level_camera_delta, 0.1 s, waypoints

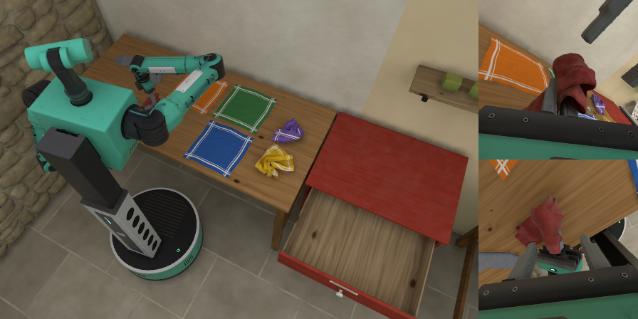R -507 1342 1210, -1 100 0, 61 0 -79, 66. L -507 1423 1230, 79 0 61, 52 -51 -68, 5. Base. Camera 2385, -3 85 52, 100 4 0

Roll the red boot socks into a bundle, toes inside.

R518495499500500500506 L500500500500500500495 B500500500
